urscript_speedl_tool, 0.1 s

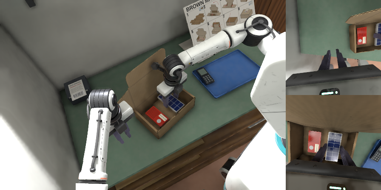R 13 775 500, -6 100 8, 75 0 66, 55. L -175 685 294, 0 100 0, 75 0 66, 23. Base. Camera 833, -12 81 57, 99 15 0

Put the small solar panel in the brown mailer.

speedl(in_tool([-0.009, 0.000, 0.109, 0.00, 0.00, 0.00]), a=5) # right
rq_move(165) # right
speedl(in_tool([0.000, 0.000, 0.000, 0.00, 0.00, 0.00]), a=5) # left
rq_move(208) # left
set_base([0.000, 0.000, 0.00])
